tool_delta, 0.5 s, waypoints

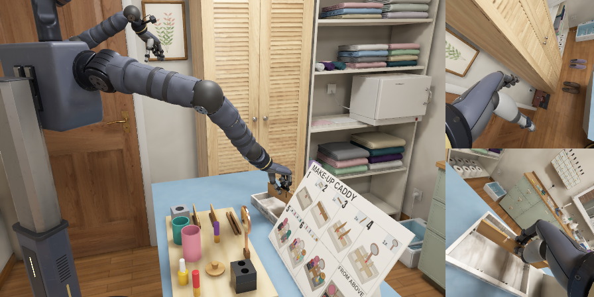R 212 538 1073, 16 98 -8, 91 -11 40, 0, tips 16 41 123, 24 54 126, 7 54 125, -10 40 61, -21 40 55. L -331 55 1554, 0 100 0, -49 0 -87, 96, tips 15 12 123, 21 -106 124, 4 -106 125, -13 -107 122, -28 -104 102. Base. Camera 632, -1 32 95, 100 3 0

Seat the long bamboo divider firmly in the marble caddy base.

R500501497500500500500t506543471i494474486m497477484r500501496l500501497 L500500500 B500500500
